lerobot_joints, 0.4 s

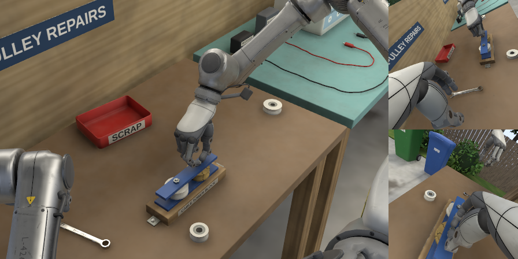R joints 104 52 -127 99 -6 32 93, 558 -58 75, -13 5 -99, 1 100 5, 0, tips 18 39 122, 19 62 123, 7 47 74, -11 44 66. L joints 43 77 -23 117 98 -72 -8, 586 323 181, 0 0 -100, -58 82 0, 47, tips 13 -19 134, 26 -82 135, 6 -82 135, -11 -44 71. Torso joints 669. Base. Camera 6 628 861, 50 -61 -61, -77 -64 1
{"right_j1.pos": 104.0, "right_j2.pos": 51.6, "right_j3.pos": -126.6, "right_j4.pos": 99.0, "right_j5.pos": -6.5, "right_j6.pos": 32.5, "right_j7.pos": 92.9, "right_grip.pos": 0, "right_thumb_x.pos": 17.7, "right_thumb_y.pos": 39.0, "right_thumb_z.pos": 122.5, "right_index_x.pos": 19.2, "right_index_y.pos": 62.0, "right_index_z.pos": 123.5, "right_middle_x.pos": 7.1, "right_middle_y.pos": 46.8, "right_middle_z.pos": 74.3, "right_ring_x.pos": -10.7, "right_ring_y.pos": 43.6, "right_ring_z.pos": 65.8, "left_j1.pos": 43.3, "left_j2.pos": 76.5, "left_j3.pos": -23.0, "left_j4.pos": 116.8, "left_j5.pos": 97.8, "left_j6.pos": -72.0, "left_j7.pos": -7.9, "left_grip.pos": 46, "left_thumb_x.pos": 13.3, "left_thumb_y.pos": -18.6, "left_thumb_z.pos": 134.2, "left_index_x.pos": 25.5, "left_index_y.pos": -82.4, "left_index_z.pos": 135.5, "left_middle_x.pos": 6.5, "left_middle_y.pos": -82.0, "left_middle_z.pos": 135.3, "left_ring_x.pos": -10.8, "left_ring_y.pos": -43.6, "left_ring_z.pos": 71.3, "t1.pos": 669.2, "forward.pos": 0.0, "left.pos": 0.0, "turn_left.pos": 0.0}

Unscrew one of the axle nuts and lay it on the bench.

{"right_j1.pos": 101.4, "right_j2.pos": 36.2, "right_j3.pos": -122.8, "right_j4.pos": 73.5, "right_j5.pos": -16.8, "right_j6.pos": 75.3, "right_j7.pos": 62.7, "right_grip.pos": 0, "right_thumb_x.pos": 18.7, "right_thumb_y.pos": 47.8, "right_thumb_z.pos": 119.4, "right_index_x.pos": 20.2, "right_index_y.pos": 55.8, "right_index_z.pos": 120.4, "right_middle_x.pos": 7.1, "right_middle_y.pos": 46.8, "right_middle_z.pos": 70.3, "right_ring_x.pos": -10.7, "right_ring_y.pos": 44.6, "right_ring_z.pos": 62.8, "left_j1.pos": 43.3, "left_j2.pos": 76.6, "left_j3.pos": -22.9, "left_j4.pos": 116.8, "left_j5.pos": 97.9, "left_j6.pos": -72.0, "left_j7.pos": -7.9, "left_grip.pos": 45, "left_thumb_x.pos": 13.6, "left_thumb_y.pos": -19.3, "left_thumb_z.pos": 133.7, "left_index_x.pos": 25.6, "left_index_y.pos": -82.4, "left_index_z.pos": 135.5, "left_middle_x.pos": 6.4, "left_middle_y.pos": -82.2, "left_middle_z.pos": 135.3, "left_ring_x.pos": -10.5, "left_ring_y.pos": -43.6, "left_ring_z.pos": 71.7, "t1.pos": 669.0, "forward.pos": 0.0, "left.pos": 0.0, "turn_left.pos": 0.0}
